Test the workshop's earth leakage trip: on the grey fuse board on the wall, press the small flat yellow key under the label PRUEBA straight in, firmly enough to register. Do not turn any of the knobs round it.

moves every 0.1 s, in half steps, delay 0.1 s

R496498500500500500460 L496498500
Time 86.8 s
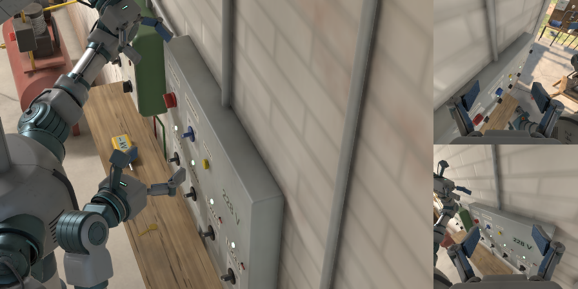C542 R474729490552508585585502448096e450794406 L467728578569551449441499419096e434761656

R508494506500500500460
R524490516500500500460
R532502536500500500460
R532524558500500500460
R522546572498506502460
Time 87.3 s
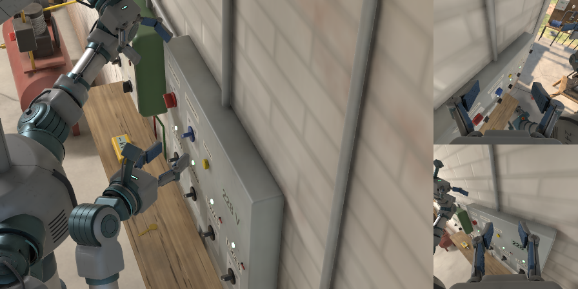C542 R480731498552508585585502448033e455794410 L467728578569551449441499419096e434761656

R507562578492516508467
R493570578488522514500
R486570574486526518500
R484570568484530518500
R484570564484530518500
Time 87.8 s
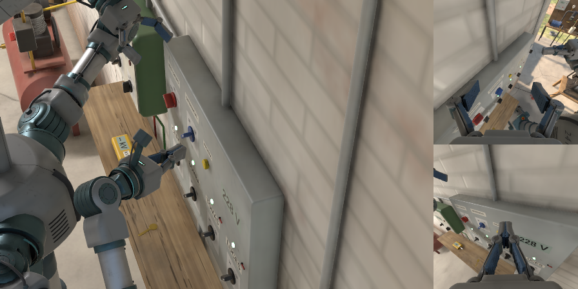C542 R479751520567526569571505429000e463786420 L467728578569551449441499419096e434761656

R482572562484530520500
R482574560482530520500
R482578558482530518500
R484580558484528518500e521438588
R490578554486526518500e506428572
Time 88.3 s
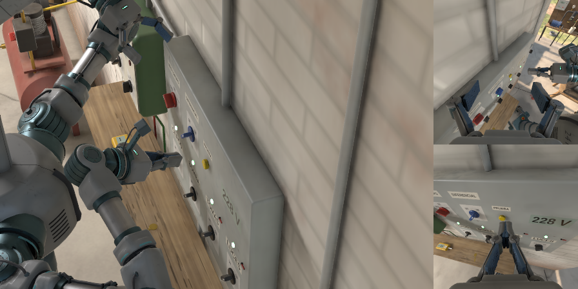C542 R476771535576545547551504414000e473771444 L467728578569551449441499419096e434761656

R500572544486524516500e498432560
R512558532490520514500e496452546
R522540522492514512500e494466530 L498496494
R524522512496510508500e496480516
R520508506498506506500
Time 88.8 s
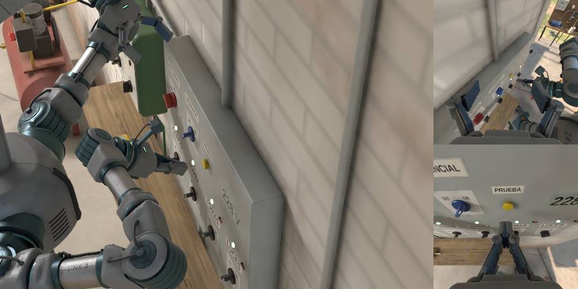C542 R480785544577557529535500406000e472758456 L467728579569551449441499419096e435761656

R512500500
hold
R498498496500500500500
hold
hold
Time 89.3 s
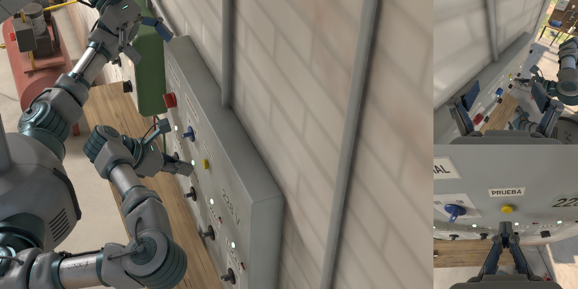C542 R482786544577558527533500406000e472759456 L467728578569551449441499419096e435760656

hold
R496496498
R494494496
hold
hold
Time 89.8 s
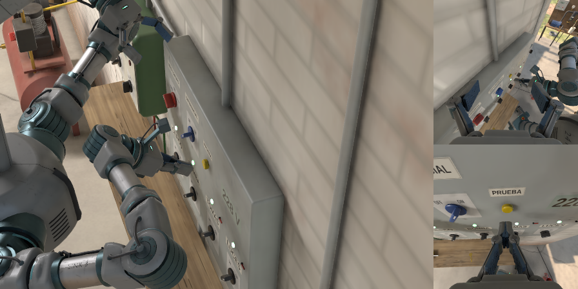C542 R482785544577558527534500406000e472758456 L467728578569551449441499419096e435761656

hold
R508494498
R518492498
R524492500
R524494502
R522496504
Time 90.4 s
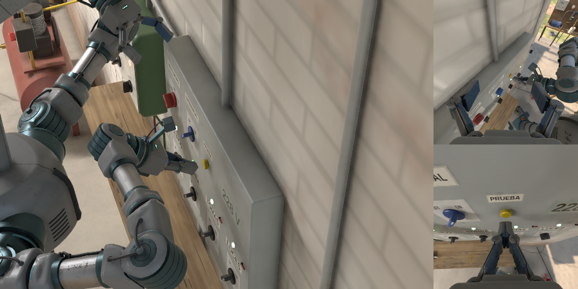C542 R486784545577558527533500406000e472759455 L467728578569551449441499419096e435761656

R518496504
R514496504
R516496504
R516496504
hold
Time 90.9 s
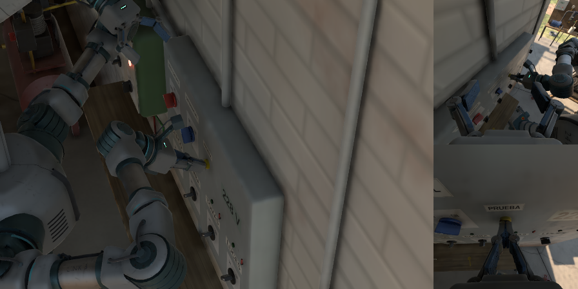C542 R489784546576559527534500406000e472760455 L466728578569551449441499419096e435761656

hold
hold
R496496498
R474496490502500498540
R448492482500500498540
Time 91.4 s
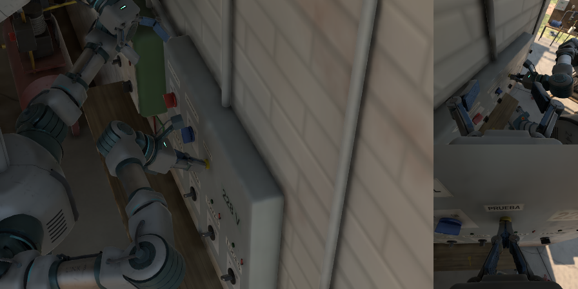C542 R488784545577558527534500406000e472760455 L467728578569551449441499419096e435761656

R424488473500500500540e484468496
R406480469500500500540e468438492
R404476465500500500540e454420490
R412474465500500500540e452424490
R426478470500500500540e462446496
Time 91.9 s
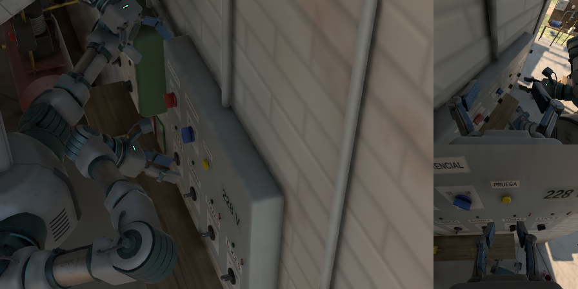C542 R468780539577558528534500406058e463744453 L467728579569551449441499419096e435761656

R448484478500500502529e478472502
R466488486e486484504
R482492494
hold
hold
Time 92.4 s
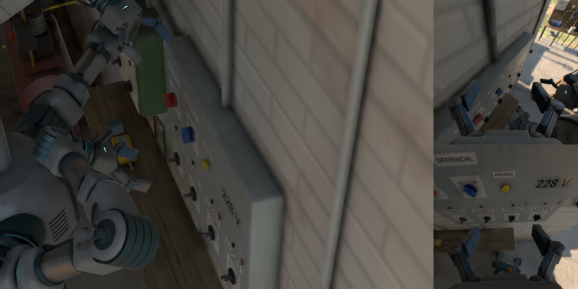C542 R458778535577558528534500406096e460739453 L467728578569551449441499419096e435761656

hold
R498498496
hold
hold
hold
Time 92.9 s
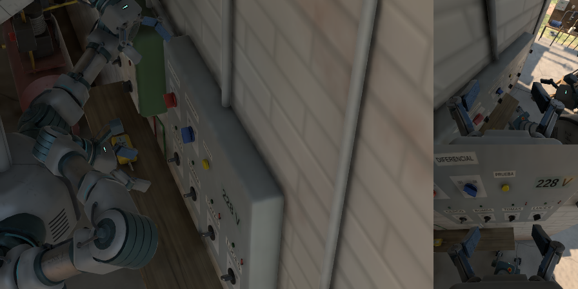C542 R459778535576558528534500406096e460740452 L467728578569551449441499419096e435761656

hold
hold
hold
hold
hold
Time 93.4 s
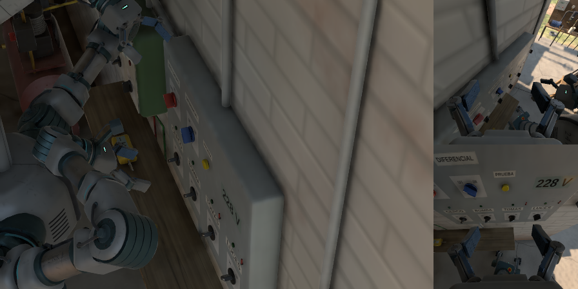C542 R458778535576558528534500406096e460740452 L467728578569551449441499419096e435761656

done
